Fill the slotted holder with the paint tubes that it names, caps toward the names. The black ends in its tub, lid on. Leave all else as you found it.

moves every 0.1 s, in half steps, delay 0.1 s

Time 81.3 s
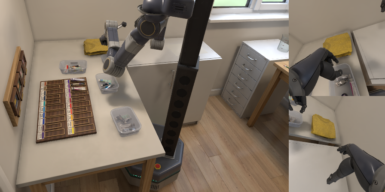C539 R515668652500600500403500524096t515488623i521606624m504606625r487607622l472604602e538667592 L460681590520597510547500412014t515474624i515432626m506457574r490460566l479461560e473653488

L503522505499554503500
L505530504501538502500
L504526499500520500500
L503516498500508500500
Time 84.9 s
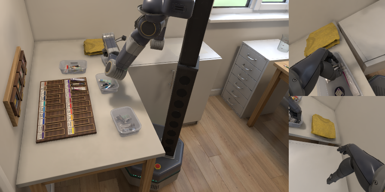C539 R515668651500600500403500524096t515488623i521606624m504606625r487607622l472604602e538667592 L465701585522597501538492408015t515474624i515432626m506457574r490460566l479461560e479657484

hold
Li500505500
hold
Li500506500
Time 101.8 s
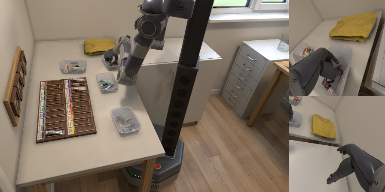C539 R515668652500600500403500524096t515488623i521606624m504606625r487607622l472604602e538667593 L464702578508598519593500463009t515470624i515436625m506457574r490460566l478461559e493664480

Lt500495500i501505500
Li501506500
Lt500496500i501506500
Lt500499500i500501500
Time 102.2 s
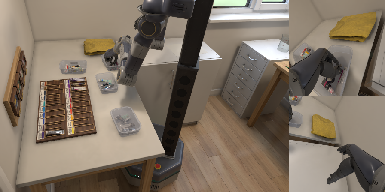C539 R515668652500600500403500524096t515488623i521606624m504606625r487607622l472604602e538667593 L464702578508598519593500463003t515467624i516441626m506457574r490460566l478461559e493664480

Lt500496499i500505498
Lt501492497i501509496m500500497r500500497l501500497
Lt501491497
Lt501490497i502509497m500500497r500500497
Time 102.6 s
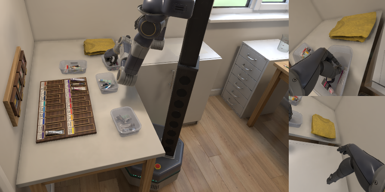C539 R515668652500600500403500524096t515488623i521606624m504606625r487607622l472604602e538667593 L464702578508598519593500463002t515466624i516443625m506456572r490460563l479461557e493664480

Li501508498m500500497r500500497l501499498
Lm500500497l501499498
Lm500500497r500500497l500499498
hold
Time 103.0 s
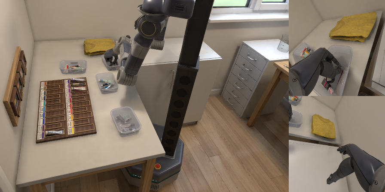C539 R515668652500600500403500524096t515488623i521606624m504606625r487607622l472604602e538667593 L464702578508598519593500463001t515466624i516443625m506456569r490460561l479460555e493664480

L501498497m500500497r500499497l500500498
L501486497
L501470497m500500497r500499498l500499498
L502444499
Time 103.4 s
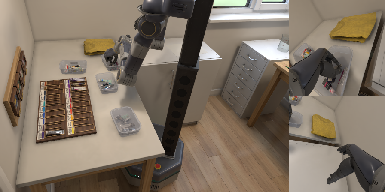C539 R515668652500600500403500524096t515488623i521606624m504606625r487607622l472604602e538667593 L464699578508598519593500463001t515466624i516443626m506456566r490459558l479460553e492664481

L502422496m500499497r500499499l500499498
L498422487500496500500
L491436470500488500500
L480460439502476499500r499499499e517506479
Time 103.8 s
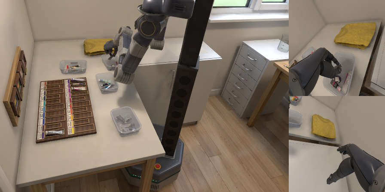C539 R515668652500600500403500524096t515488623i521606624m504606625r487607622l472604602e538667593 L464685577507598520594500466002t515466624i516443626m506455563r490458557l478459551e489662483

L470486409502464499500e552518460
L465498391502458499500e585524457
L462500383503454501500
L461500382503452501500
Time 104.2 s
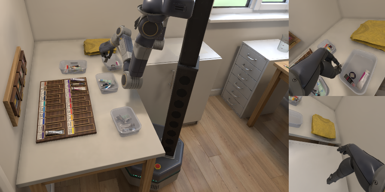C539 R515668651500600500403500524096t515488623i521606624m504606625r487607622l472604602e538667592 L455682554501597523600500497002t515466624i516443626m506455563r490457556l478459551e506667474

L461500382500450500500
L461502382500450500500
L461502382501452502500
L460502380501452502500
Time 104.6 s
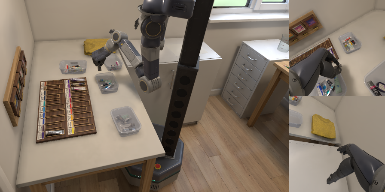C539 R515668652500600500403500524096t515488623i521606624m504606625r487607622l472604602e538667592 L446682528493597524594499533002t515466624i516443626m506455563r490457556l478459551e527667476

L461502382501452502500
L461500382501452502500
L461500382501452502500
L460500384501452502500
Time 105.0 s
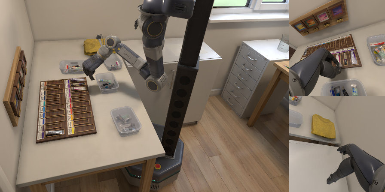C539 R515668652500600500403500524096t515488623i521606624m504606625r487607622l472604602e538667592 L437682502484596521576499564002t515466624i516443626m506455563r490457556l478459551e531666479

L460500384499452503500
L460500384499452503500
L460500384501452504500
L463500385501452504500
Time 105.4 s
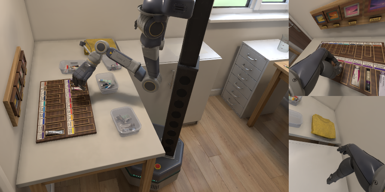C539 R515668651500600500403500524096t515488623i521606624m504606625r487607622l472604602e538667592 L427682477475596514548500588002t515466624i516443626m506455563r490457556l478459551e523667478

L463498385501452502500
L460500384501452502500
L459504385499452503500e432494459
L460516387499452503500e435490457
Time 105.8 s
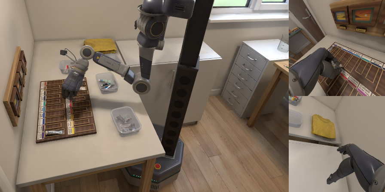C539 R515668651500600500403500524096t515488623i521606624m504606625r487607622l472604602e538667592 L419682454471595506518499598002t515466624i516443626m506455563r490457556l478459551e513667474

L462526386499452503500e440486461
L464536394499456503500e443482466
L469538408498462501500
L480528439498474501500
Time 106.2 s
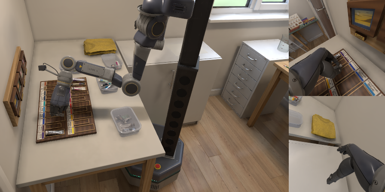C539 R515668651500600500403500524096t515488623i521606624m504606625r487607622l472604602e538667592 L410690428469595494480500598002t515466624i516443626m506455563r490457556l478459551e496663463

L489514469499486503500
L498504489
L502500499
hold
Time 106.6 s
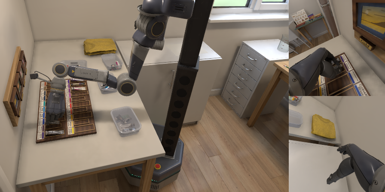C539 R515668651500600500403500524096t515488623i521606624m504606625r487607622l472604602e538667592 L408692423469595492474499597002t515466624i516443626m506455563r490457556l478459551e494662462

hold
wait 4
L501498502
hold
hold
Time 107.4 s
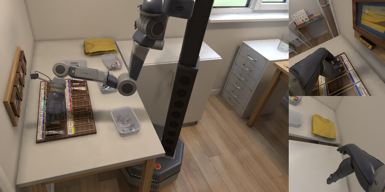C539 R515668651500600500403500524096t515488623i521606624m504606625r487607622l472604602e538667592 L408692424469595492474500597002t515466624i516443626m506455563r490457556l478459551e494662462

hold
L504504499501494502500
L507510500504490502500
L506518501
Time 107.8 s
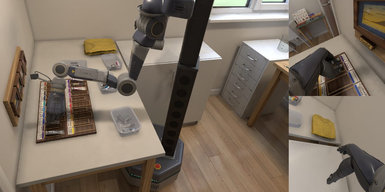C539 R515668651500600500403500524096t515488623i521606624m504606625r487607622l472604602e538667592 L409693424468594492471498596002t515466624i516443626m506455563r490457556l478459551e493662462

L504524499503498501500
L503522501
L502512499500498500500
L502504499
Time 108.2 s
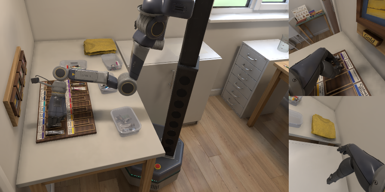C539 R515668651500600500403500524096t515488623i521606624m504606625r487607622l472604602e538667592 L409698424468595493469497595002t515466624i516443626m506455563r490457556l478459551e494663463

Lt501493498i501507498
Lt500498499i500502499
Lt500501500i500499500
Lt500502500i500498500
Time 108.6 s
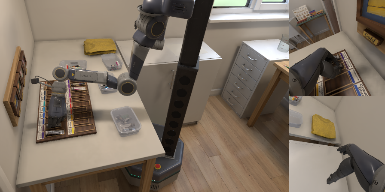C539 R515668651500600500403500524096t515488623i521606624m504606625r487607622l472604602e538667592 L409698424468595492469497595004t515467624i516442626m506455563r490457556l478459551e494663463

Lt500503500i499497500
Lt500504500i499496500
Lt500504500i499494500m500501505r500500503l500501504
Lm500501504r500501504l500501503
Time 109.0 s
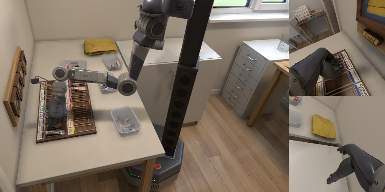C539 R515668651500600500403500524096t515488623i521606624m504606625r487607622l472604602e538667592 L409698424468595492469497595009t515471624i515437626m507455564r490458557l478459551e494663463

Lm500501507r500502507l501502506
Ll500500503
Lm500499504r500499503l500500503
Lm500499503r500500502l500500502
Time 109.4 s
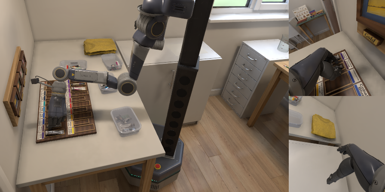C539 R515668651500600500403500524096t515488623i521606624m504606625r487607622l472604602e538667592 L409698424468595492469497595012t515472624i515434626m507456570r490459563l478460557e494663463

Lr500500502
Lm500500502
Ll501500501
Lt500502500i500498499m499500502r500501501
L502488499i500498500
L503474501500502500500l500501501
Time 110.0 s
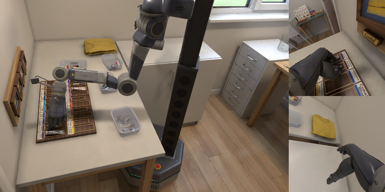C539 R515668651500600500403500524096t515488623i521606624m504606625r487607622l472604602e538667592 L409698424468595492469497595013t515473624i515434625m506456574r490460566l479460559e494662463

L506452508500506500500m500501500
L510436522503512501500
L522444550506530501500
L533464577506546501500
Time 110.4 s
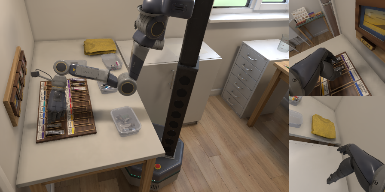C539 R515668651500600500403500524096t515488623i521606624m504606625r487607622l472604602e538667592 L410688426468595495474496596014t515474624i515432626m506456574r490460566l478461560e494663463

L539484594507556500500
L541494603509562499500
L542500605511564498500
L540500606509564496500
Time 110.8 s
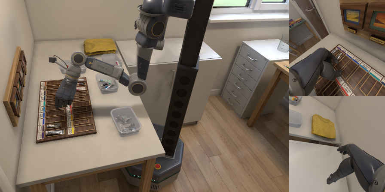C539 R515668651500600500403500524096t515488623i521606624m504606625r487607622l472604602e538667592 L417684446470594513514491599014t515474624i515432626m506457574r490460566l478461560e508667471

L540500606507566496500
L538500607507566496500
L538500607508564494500
L538500607507564493500
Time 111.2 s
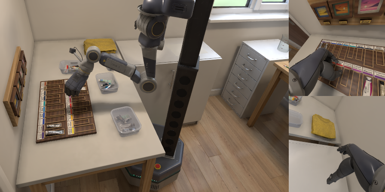C539 R515668651500600500403500524096t515488623i521606624m504606625r487607622l472604602e538667592 L428684474486594532563484576014t515474624i515432626m506457574r490460566l478461560e523667479

L538500607506564491500
L538500607506564491500
L538500607504564492500
L538500610504564492500
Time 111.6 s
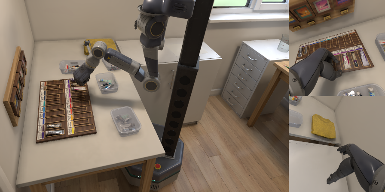C539 R515668651500600500403500524096t515488623i521606624m504606625r487607622l472604602e538667592 L437684498509593537590477537014t515474624i515432626m506457574r490460566l478461560e524667479

L538500610503564491500
L538500610500564490500
L539500611500564490500e427498470
L539500611500564490500e409494470
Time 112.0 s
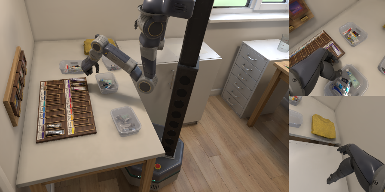C539 R515668651500600500403500524096t515488623i521606624m504606625r487607622l472604602e538667592 L446684523532591527595470490014t515474624i515432626m506457574r490460566l478461560e513667474

L538500610499562491500
L540500616497562492500
L540500616497562492500
L541498615497564492500
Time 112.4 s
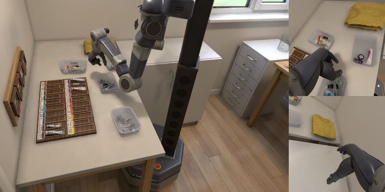C539 R515668651500600500403500524096t515488623i521606624m504606625r487607622l472604602e538667593 L454684544545589509581464453014t515474624i515432626m506457574r490460566l478461560e495664472

L541498615496564493500
L541502615494562494500
L538510607495556496500
L536516592498548497500
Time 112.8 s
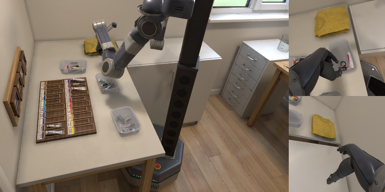C539 R515668651500600500403500524096t515488623i521606624m504606625r487607622l472604602e538667593 L463684568547586481547457423014t515474624i515432626m506457574r490460566l478461560e473653486

L524514561499532498500
L511510531500516500500
L502506511
hold
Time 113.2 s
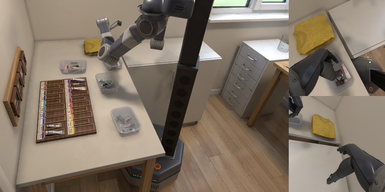C539 R515668652500600500403500524096t515488623i521606624m504606625r487607622l472604602e538667593 L468688582542584466524454415014t515474624i515432626m506457574r490460566l478461560e468646501

hold
hold
hold
L506504501500506500500
